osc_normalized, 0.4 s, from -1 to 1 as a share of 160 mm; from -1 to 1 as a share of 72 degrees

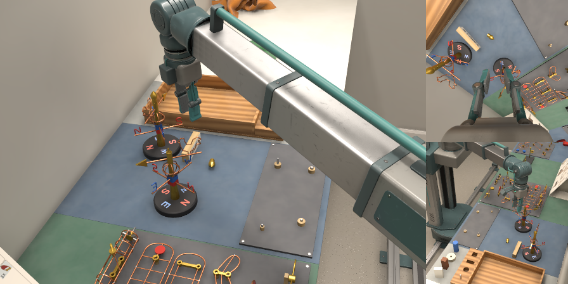R 697 -485 209, -3 -5 -100, -79 61 0, 29. Base. Camera 365 333 784, 26 -75 -61, -96 -29 -5

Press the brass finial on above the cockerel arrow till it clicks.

[-0.068, -0.226, -0.638, -0.040, 0.013, 0.461, 0.39, 0.000, 0.000, 0.000]
